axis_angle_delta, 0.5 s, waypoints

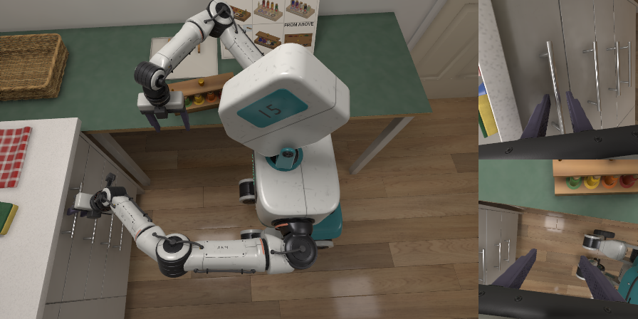R 415 -184 163, 0 1 -100, -100 -2 0, 90. L 780 62 5, 78 2 -62, -62 -2 -78, 34. Base. Camera 187 315 1002, 0 -40 -92, -100 3 -2

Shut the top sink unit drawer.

right position: 0.0 0.0 0.0
left position: -6.2 0.5 4.7; rotation: -0.18 0.67 0.72 0.9; gripper: 5.2
base: 0.0 0.0 0.0
